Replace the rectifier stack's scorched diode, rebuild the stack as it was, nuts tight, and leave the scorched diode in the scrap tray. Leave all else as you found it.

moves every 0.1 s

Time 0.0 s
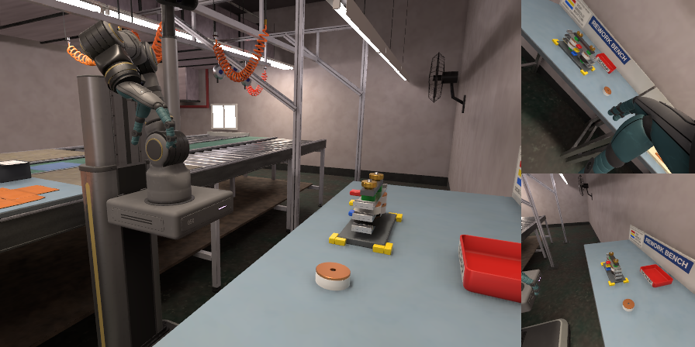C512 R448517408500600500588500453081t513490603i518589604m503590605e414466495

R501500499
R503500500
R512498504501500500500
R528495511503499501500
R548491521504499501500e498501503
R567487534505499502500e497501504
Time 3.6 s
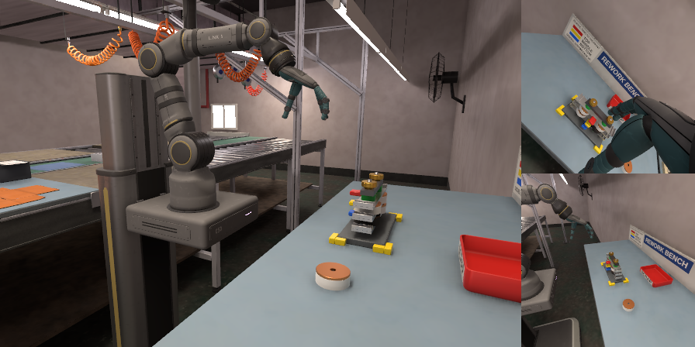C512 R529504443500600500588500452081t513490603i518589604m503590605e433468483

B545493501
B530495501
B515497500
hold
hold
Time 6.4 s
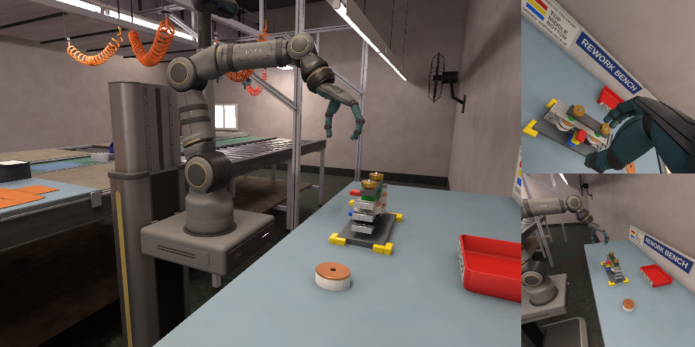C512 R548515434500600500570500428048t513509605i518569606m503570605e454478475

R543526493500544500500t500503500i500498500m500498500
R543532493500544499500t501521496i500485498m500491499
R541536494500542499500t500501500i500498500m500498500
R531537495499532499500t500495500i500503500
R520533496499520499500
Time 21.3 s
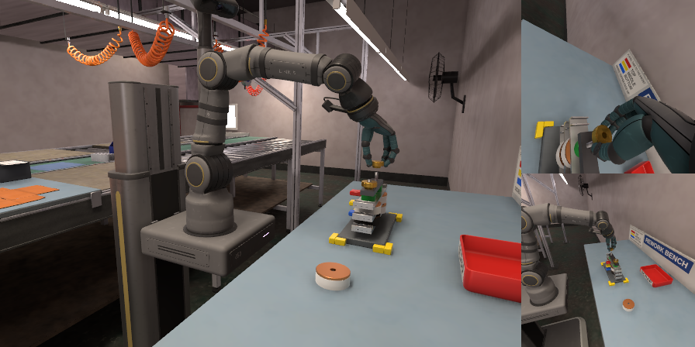C512 R566529433500600500597500524023t513521604i517558606m503557605e474477462

R502517550500534499500t500510497i500493498
R502532556500539499500t500511497i500492498m500495498
R502541557500539498500t500513497i500491498
R502550553500536498500
R502555547500532498500
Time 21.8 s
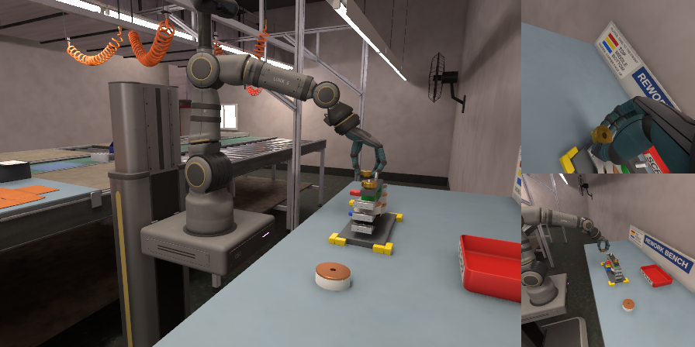C512 R567541453500600499597500476023t512521604i518557605m503556605e466477470

R502557536500525498500i499492498
R502554525501518498500
R501543514
R501531507501505499500
R500518502
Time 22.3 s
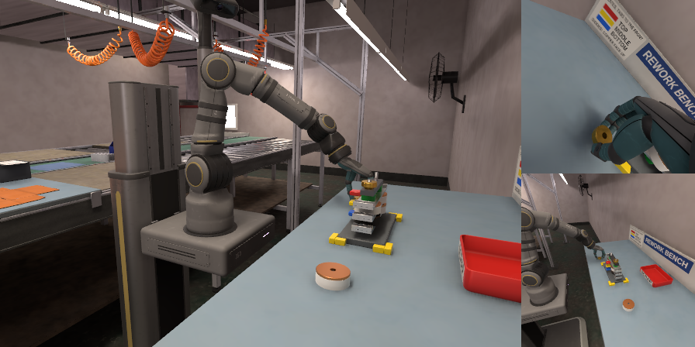C512 R568561463502600499588498453023t512521604i517557605m503556605e474477467

Rt501509498i500495499m500497499
hold
hold
hold
Rt500507499i500496499
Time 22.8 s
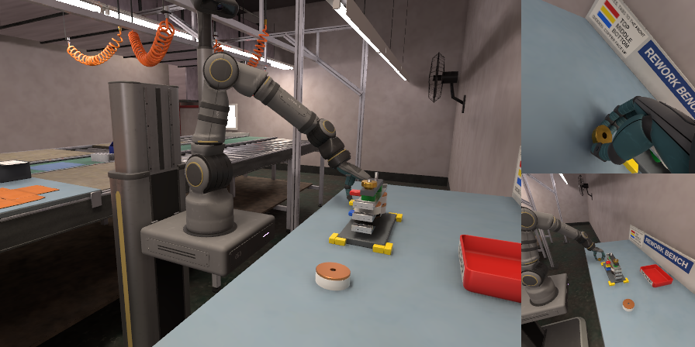C512 R568563464502600499588498453023t513521604i518557606m503556605e475477466

R500500499t500502500i500499500m500499500
Rt500499500i500501500m500501500
Rt500499500m500502500
Rt500498500i500502500m500502500
R500499499t500498500i500503500m500503500
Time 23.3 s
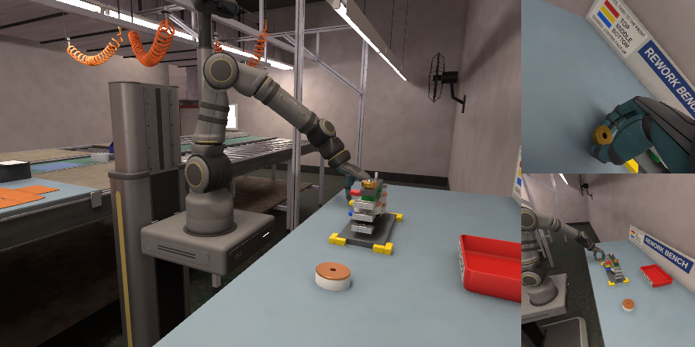C512 R568563464502600499588498453028t512519605i518560606m503559605e475477466

R500491499t500495500i500505500m500506500
R500479498t500492500i500508500m500509500
R498461494500502500500
R495446489500505500500
R489439479500511500500
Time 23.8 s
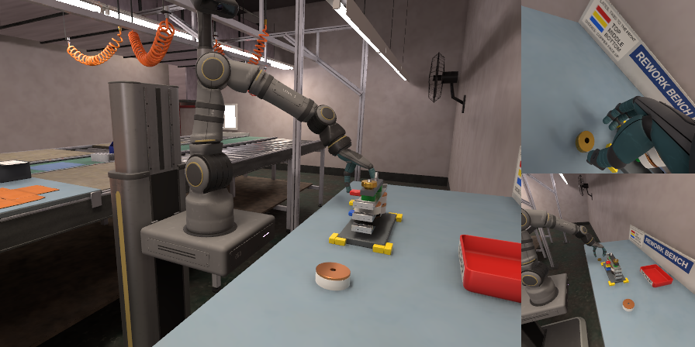C512 R567551462502600499587498450044t512511605i518568606m503568606e470477470

R483439469501518500500
R479446456501524501500
R477454446501529501500
R478464438501533501500
R481472433500535501500
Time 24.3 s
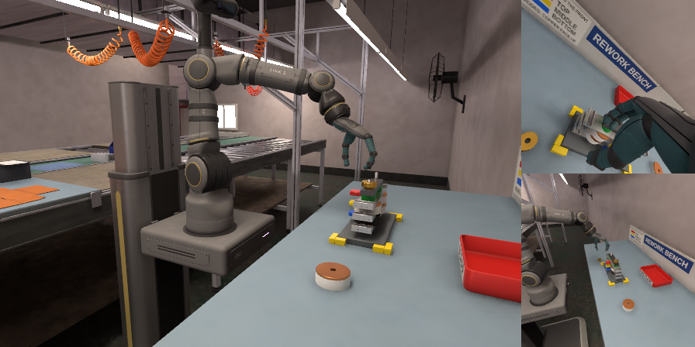C512 R559532443501600500564499423044t512511605i518568606m503568606e462478476

R485480428500537501500
R490486426500537501500
R495494427500536501500
R499502433500533501500
R501512450500524500500
